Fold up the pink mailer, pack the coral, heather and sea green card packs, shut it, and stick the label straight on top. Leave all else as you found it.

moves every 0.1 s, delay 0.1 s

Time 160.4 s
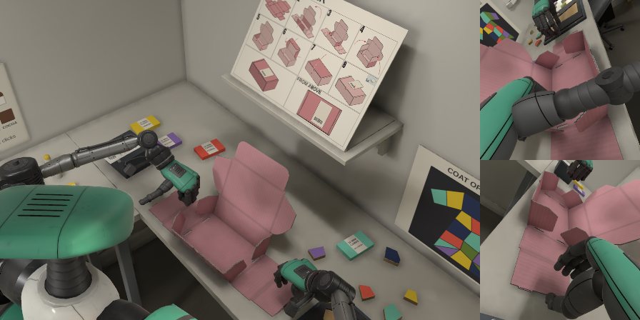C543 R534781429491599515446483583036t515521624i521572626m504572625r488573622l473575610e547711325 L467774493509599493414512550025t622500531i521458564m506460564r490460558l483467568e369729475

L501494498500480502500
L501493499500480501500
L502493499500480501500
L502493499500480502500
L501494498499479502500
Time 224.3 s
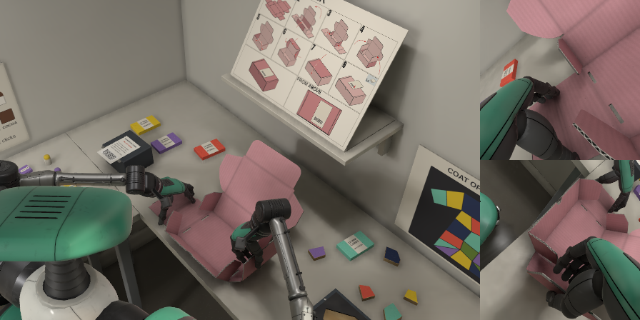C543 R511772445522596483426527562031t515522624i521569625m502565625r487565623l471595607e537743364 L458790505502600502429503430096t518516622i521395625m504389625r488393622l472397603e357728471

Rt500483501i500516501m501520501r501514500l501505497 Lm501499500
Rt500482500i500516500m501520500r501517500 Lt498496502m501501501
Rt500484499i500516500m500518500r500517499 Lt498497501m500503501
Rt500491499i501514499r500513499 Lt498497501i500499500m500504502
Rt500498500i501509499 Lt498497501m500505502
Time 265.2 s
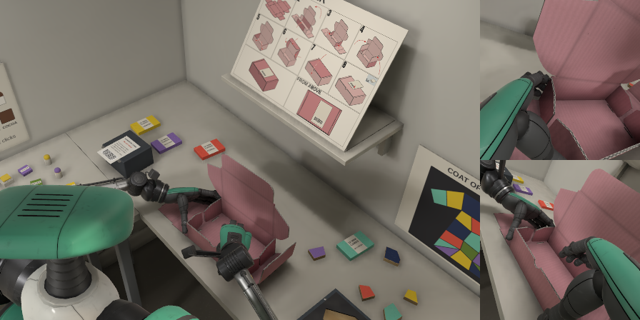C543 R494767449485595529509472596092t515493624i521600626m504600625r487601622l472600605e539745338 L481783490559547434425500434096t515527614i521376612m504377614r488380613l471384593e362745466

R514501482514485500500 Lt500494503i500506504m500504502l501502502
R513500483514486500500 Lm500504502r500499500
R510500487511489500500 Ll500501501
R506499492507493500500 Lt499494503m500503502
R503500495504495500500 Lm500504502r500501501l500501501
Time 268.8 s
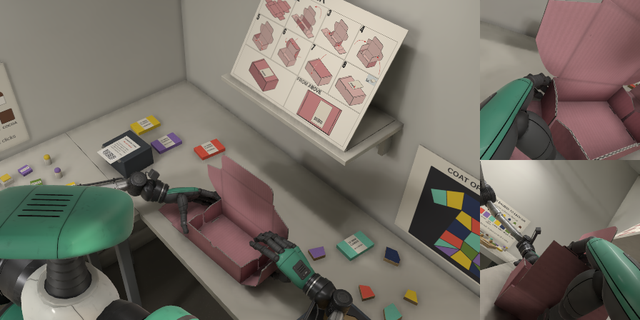C543 R519773448435550558463413533092t515493624i521600626m504600625r487601622l472600605e528760340 L481783490559547434425501434096t515525616i521379615m505380617r488384616l472390598e362745466

R502498504493500507500e497504506
R503499504493500507500
R503499504493500507500
R502500503494500506500 Lt498492503m499507502
R501500503496500505500
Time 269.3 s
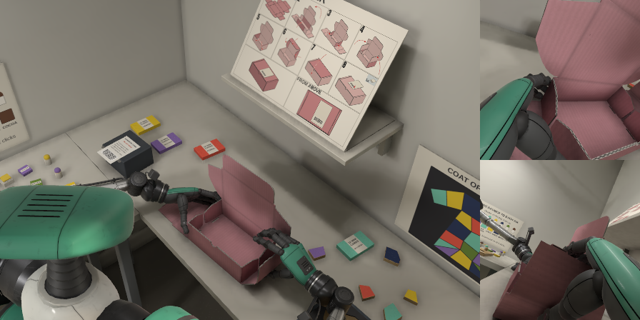C543 R520772450430549552472414543093t515493624i521600626m504600625r487601622l473600605e527761343 L481783490559547434425501434096t516524616i521379615m505380617r488384616l472390597e362745466

R501500502498500503500
Li499505503m500507503r500502501
Rl499501499
Rt501502501
Lt497493502i499505502r501503501
hold
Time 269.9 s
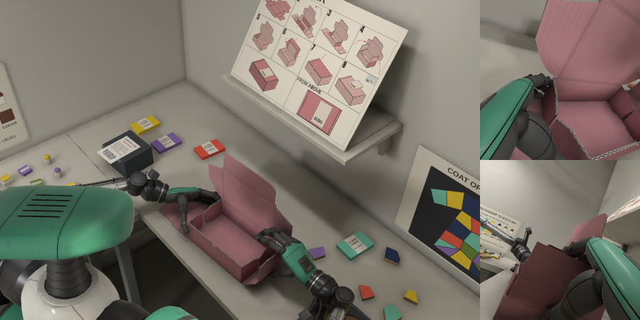C543 R520772450429548551475414545093t514492624i521600626m504600625r487601622l473599605e527761344 L481783490559547434425501433096t516524616i521378615m505380618r488385617l472390597e362745466

R500500501499500501500l498503498
R501500501497500503500t501503501l498504498
R502500502497500504500 Lt496494503m500508502r501504502
R501499503497500503500t501502501r500499500l499500500
R499498503498499502500t501506502i500497501m500498500r500494500
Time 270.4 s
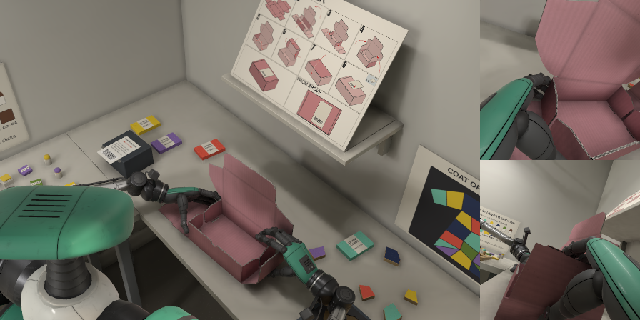C543 R520772451427547550477415547094t514491624i521600626m504600625r487601622l473600605e528761344 L481783490559547434426500433096t517524616i521379614m505380618r488386617l472390597e362745466

R497496503t501508502
R496495504l499498501
R495494505500500501500
R495495505i500499500
Rl499499501
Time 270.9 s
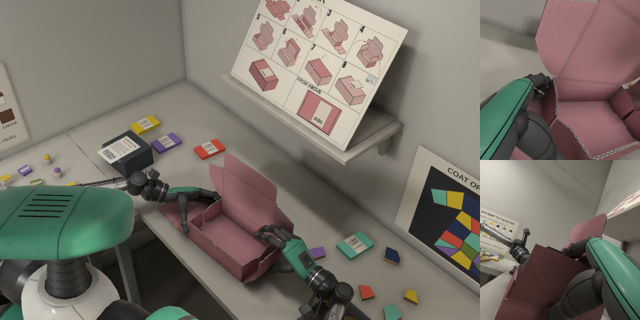C543 R519770452427548549477415548091t514492624i521597627m504598625r487595622l473597606e528761345 L481783490559547434426500433096t517524616i521379614m505381618r488386617l472390597e362745466

hold
Lt494492503i500505503r501504502
Rl499501499
Rl499502499
R498498502t501508502m500499500l499499501
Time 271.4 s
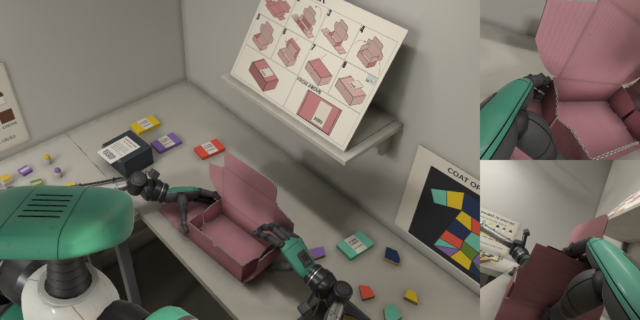C543 R519770452427548549477415548090t514492624i521596627m504598625r487595622l473598605e528761345 L481783490559547435426500433096t516524617i521379615m505381618r488386618l472390597e362745466

R497497504500499500500
R496496505l499503499
R496496505501499500500t501507502l500501499
R497498504
Rt501507502
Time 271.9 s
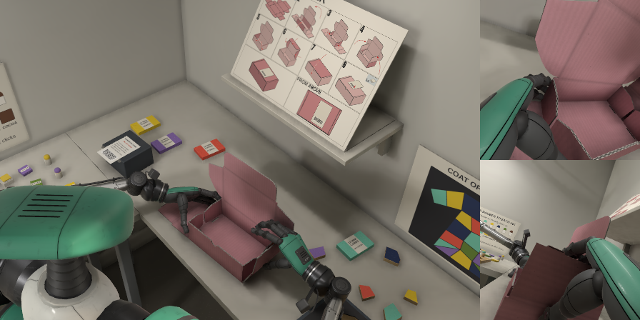C543 R518768454427548549475415546091t514491624i521596627m504597625r487595622l473599605e528760346 L481783490559547435426500433096t516524617i521379615m505381618r488386618l472390597e362745466

Rt501507502i500501500m500501500l499498501
hold
Rl499499501
R499500502498499499500t500509502i500499500m500499500
R498502503495498496500
R496502504492497492500l499501500
R494503504490496489500i500499500r500499500l499502499
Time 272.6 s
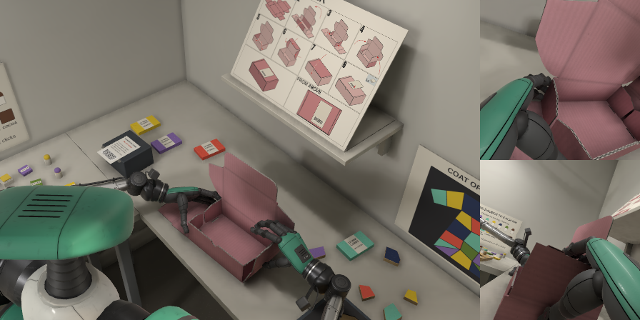C543 R517769454428551547472417548089t515493624i521596627m504597625r487595622l473596606e529760347 L481783490559547435426500433096t516524617i521379615m505381618r488386618l472390597e362745466

R493503505489496488500e513483505
R493504505489496488500t500507502l499499501e513483507
R493504505489496488500l499498501
R493504504489496488500l500499500
R495503503491497490500l500501500 Lt497493502r500505502
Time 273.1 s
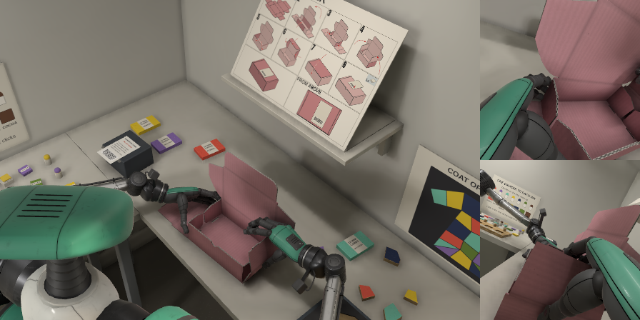C543 R515771456439573532453434559086t515495625i521595627m504597625r487594622l472597606e535752349 L481783490559547435426500433096t515524617i521379615m505381618r488386618l472390597e362745466

R497502502l500502499
R499501501499499498500l500498501
Rl500503499
hold
Rl500501499
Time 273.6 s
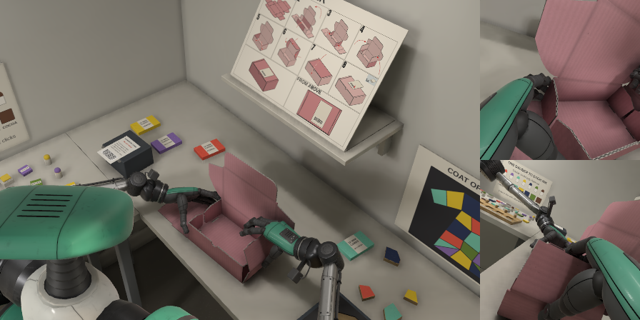C543 R514772456446581524445444562084t515498626i521595627m504597625r487594622l472597606e536749351 L481783490559547435426501433096t515523617i521379615m505380618r488386618l472390597e362745466

R498499500502500499500t500501500i500502500m500501500r500501500l499500500
R497498499505500496500t500496499i500505499m500504500r500506500l501500500 Lt498494502i499505502
R496498498508500494500t500493498i500507499m500506500r500509500l500502499
R497498498508500494500l500503499
R497498498508500495500t500496499
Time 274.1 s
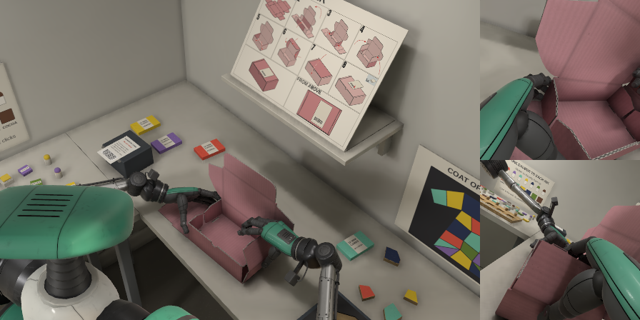C543 R513772456450582529442443559092t515494625i521600626m504601625r487600622l473600605e536750349 L481783490559547435426501433096t515523617i521379615m505380618r488386618l472390597e362745466

R498497498508500496500
R500496497510500502500
R503495496512500509500
R505495496513500514500
R505495496513500515500e488515497
